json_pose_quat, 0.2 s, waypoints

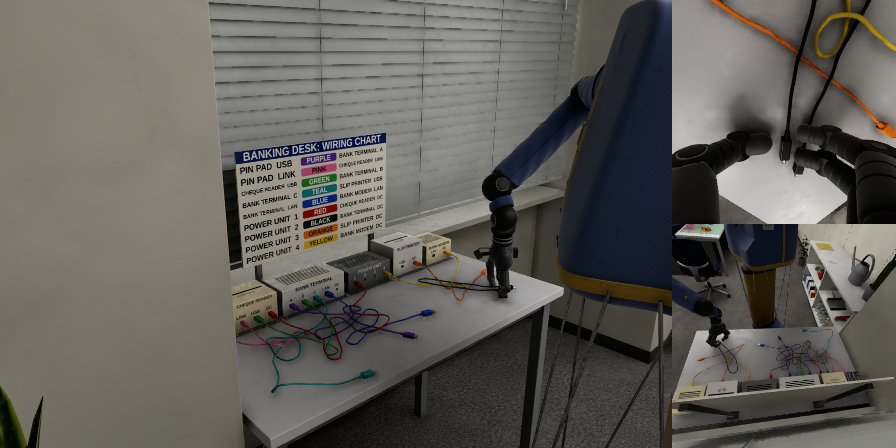R 371 -558 9, 3 -20 -98, 41 -89 19, 25, tips 0 -25 159, 15 23 160, -15 23 160. Camera 118 1081 721, 44 -85 -29, -89 -45 -2
{"arm": {"position": [0.371, -0.558, 0.009], "rotation": [0.100, 0.972, 0.211, -0.006], "gripper": 0.025, "thumb": [0.000, -0.025, 0.159], "index": [0.015, 0.023, 0.160], "middle": [-0.015, 0.023, 0.160]}}

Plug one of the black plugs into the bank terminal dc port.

{"arm": {"position": [0.371, -0.559, 0.001], "rotation": [0.099, 0.972, 0.212, -0.004], "gripper": 0.026}}
